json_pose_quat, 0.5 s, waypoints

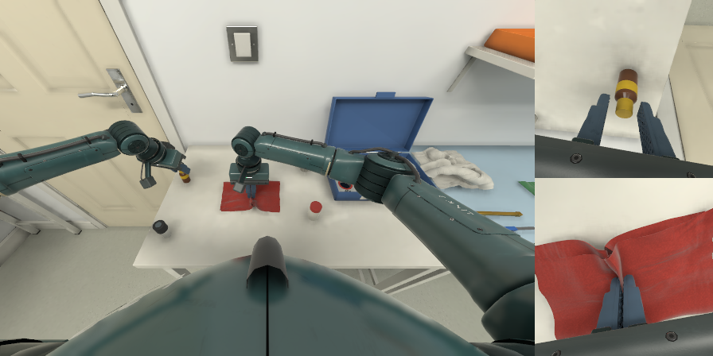R 468 53 14, -1 2 -100, -1 100 2, 2. L 534 291 61, 42 -10 -90, 22 98 -1, 34. Base. Head 0 48. Camera 108 0 492, 67 0 -74, 0 -100 0
{"right": {"position": [0.468, 0.053, 0.014], "rotation": [0.003, 0.007, -1.000, -0.008], "gripper": 0.002}, "left": {"position": [0.534, 0.291, 0.061], "rotation": [0.218, 0.105, 0.970, -0.028], "gripper": 0.034}, "base": [0.000, 0.000, 0.000], "head": [0.000, 0.838]}

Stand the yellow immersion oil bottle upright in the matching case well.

{"right": {"position": [0.468, 0.052, 0.011], "rotation": [0.006, 0.008, -1.000, -0.007], "gripper": 0.001}, "left": {"position": [0.535, 0.291, 0.061], "rotation": [0.217, 0.105, 0.970, -0.028], "gripper": 0.031}, "head": [-0.002, 0.836]}
